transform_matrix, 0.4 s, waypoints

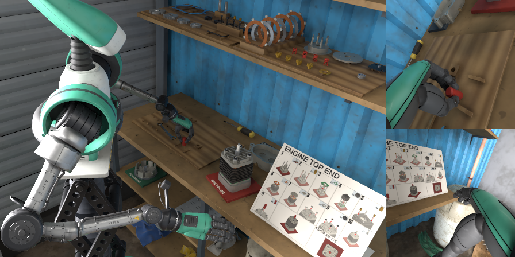R 383 -293 166, 51 29 -81, 84 -38 39, 96, tips 15 -21 118, 21 115 119, 4 116 120, -12 116 116, -28 111 97. L 374 409 44, 3 1 -100, -100 9 -3, 9, tips 15 -33 123, 25 -57 125, 5 -58 125, -10 -41 59, -21 -40 54. Base. Camera 184 -1098 1038, 13 84 -52, 99 -12 5
right matrix: 0.195 0.840 0.506 0.383 0.881 -0.377 0.287 -0.293 0.432 0.390 -0.813 0.166; gripper: 0.096; thumb: 0.015 -0.021 0.118; index: 0.021 0.115 0.119; middle: 0.004 0.116 0.120; ring: -0.012 0.116 0.116; little: -0.028 0.111 0.097
left matrix: -0.091 -0.995 0.028 0.374 -0.996 0.091 0.012 0.409 -0.014 -0.027 -1.000 0.044; gripper: 0.009; thumb: 0.015 -0.033 0.123; index: 0.025 -0.057 0.125; middle: 0.005 -0.058 0.125; ring: -0.010 -0.041 0.059; little: -0.021 -0.040 0.054
base: 0.000 0.000 0.000

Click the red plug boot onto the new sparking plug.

right matrix: 0.195 0.840 0.506 0.383 0.881 -0.377 0.287 -0.293 0.432 0.390 -0.813 0.165; ring: -0.012 0.115 0.117; little: -0.028 0.113 0.096
left matrix: -0.087 -0.996 0.028 0.377 -0.996 0.087 0.012 0.406 -0.014 -0.027 -1.000 0.062; gripper: 0.000; thumb: 0.018 -0.056 0.115; index: 0.022 -0.045 0.121; middle: 0.005 -0.047 0.119; ring: -0.010 -0.042 0.056; little: -0.021 -0.041 0.052
